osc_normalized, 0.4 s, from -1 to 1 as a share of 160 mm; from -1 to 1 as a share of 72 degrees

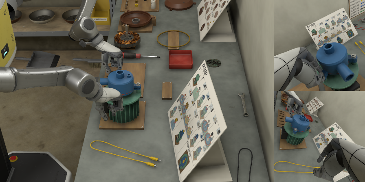R 582 -328 225, 0 0 -100, 71 70 0, 9, tips 16 32 134, 17 69 136, 7 47 81, -11 44 71. L 557 16 170, 3 -21 -98, -100 4 -4, 0, tips 17 -39 134, 17 -63 135, 7 -48 72, -11 -46 63. Base. Camera 798 -1569 1246, -7 80 -59, 100 6 -4

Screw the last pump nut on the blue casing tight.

[0.000, 0.000, 0.000, 0.000, 0.000, 0.000, 0.82, 0.000, 0.000, 0.000, 0.000, 0.000, 0.000, 0.000, 0.000, 0.000, 0.000, 0.000, 0.000, 0.000, 0.003, 0.001, 0.001, 0.004, -0.039, 1.00, -0.006, 0.037, 0.015, -0.011, -0.043, 0.024, 0.000, 0.000, -0.006, 0.000, 0.000, 0.000, 0.000, 0.000, 0.000]
